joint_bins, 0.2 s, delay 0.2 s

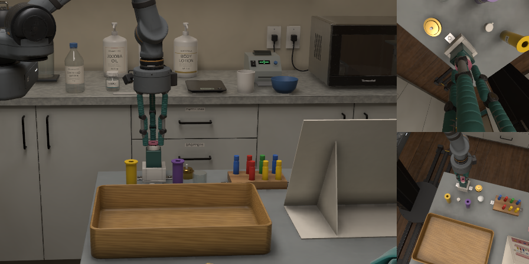R joints 38 -60 42 123 -6 17 19, 478 18 115, 1 0 -100, 0 -100 0, 32. Torso joints 908. Camera 460 -1724 629, 8 96 -27, 100 -8 1

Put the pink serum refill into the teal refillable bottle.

127 128 128 128 126 127 131 124 128
